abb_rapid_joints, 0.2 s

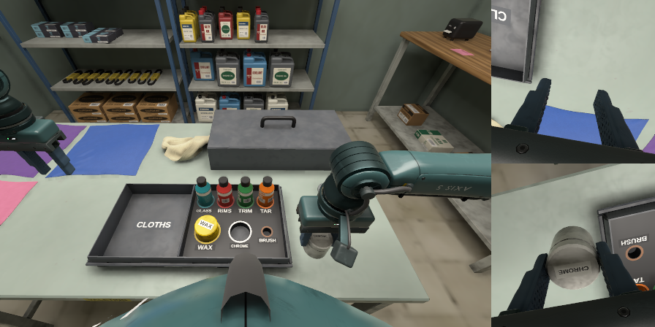R joints 78 48 -89 135 -102 90 -93, 304 -149 125, 1 0 -100, 1 100 0, 50. L joints 93 73 -91 93 91 -92 19, 445 439 187, 0 1 -100, 2 100 1, 48. Torso joints 428. Base. Head 0 45. Camera 110 0 539, 71 0 -71, 0 -100 0
T_ROB_R: MoveAbsJ [77.7,48.4,-88.7,135.1,-101.7,90.1,-93.1], vmax, fine, tool0;
T_ROB_R: g_MoveTo 49.7;
T_ROB_L: MoveAbsJ [92.8,73.4,-91.4,93.3,90.5,-91.6,19.0], vmax, fine, tool0;
T_ROB_L: g_MoveTo 47.8;
Set_torso [428.1];
Set_base [0.0,0.0,0.0];
Set_head [0.0,45.0];

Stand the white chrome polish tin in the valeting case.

T_ROB_R: MoveAbsJ [78.2,38.3,-88.4,128.3,-100.9,91.2,-90.0], vmax, fine, tool0;
T_ROB_R: g_MoveTo 45.9;
T_ROB_L: MoveAbsJ [92.7,73.5,-91.5,93.4,90.5,-91.4,19.0], vmax, fine, tool0;
Set_torso [429.3];
Set_base [-0.1,0.0,0.0];
Set_head [0.0,44.9];
